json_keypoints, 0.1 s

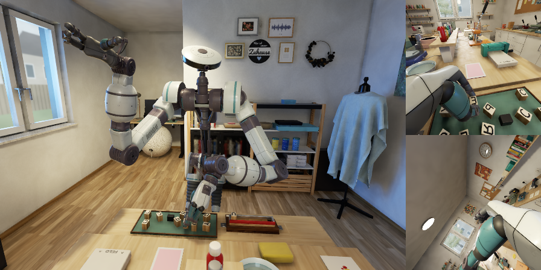R 705 -223 710, 75 64 16, 63 -77 12, 119, tips 21 -14 152, 30 130 154, 6 130 155. L 646 64 32, 11 -46 -88, -97 -23 -1, 11, tips 21 -37 153, 23 -79 155, 9 -56 79. Base. Camera 1339 273 546, -95 -20 -22, -21 98 1
{"right": {"points": [614.9, -299.7, 690.4, 660.9, -169.4, 701.8, 748.7, -275.9, 717.9], "thumb": [21.3, -13.6, 151.9], "index": [29.9, 129.6, 153.6], "middle": [5.7, 130.3, 154.5]}, "left": {"points": [632.7, 119.4, 137.6, 631.3, 60.9, 31.7, 661.2, 68.0, 31.9], "thumb": [21.4, -36.7, 153.0], "index": [23.2, -79.4, 154.7], "middle": [9.1, -56.2, 78.9]}, "base": [0.0, 0.0, 0.000]}

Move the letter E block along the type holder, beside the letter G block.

{"right": {"points": [614.8, -299.3, 690.6, 660.8, -169.0, 702.0, 748.6, -275.5, 718.2], "thumb": [21.2, -13.5, 151.9], "index": [30.0, 129.5, 153.6], "middle": [5.7, 130.2, 154.5]}, "left": {"points": [632.4, 119.0, 127.7, 636.6, 61.8, 21.8, 656.0, 66.4, 22.0], "thumb": [22.9, -51.6, 148.7], "index": [25.7, -64.7, 150.4], "middle": [9.1, -56.4, 78.9]}}
